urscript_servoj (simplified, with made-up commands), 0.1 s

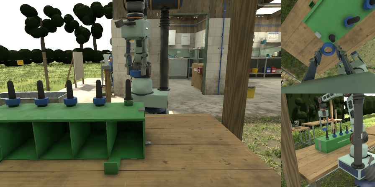R joints 1 8 8 92 -1 79 -155, 465 44 285, 1 0 -100, -32 -95 0, 49. Torso joints 249. Base. Camera 1193 180 350, -96 -16 -21, -16 99 -1
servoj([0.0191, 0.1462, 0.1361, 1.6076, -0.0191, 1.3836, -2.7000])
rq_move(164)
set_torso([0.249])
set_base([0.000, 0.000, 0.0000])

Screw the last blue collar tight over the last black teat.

servoj([0.0743, 0.1660, 0.1279, 1.5825, -0.0231, 1.3910, -2.9696])
rq_move(181)
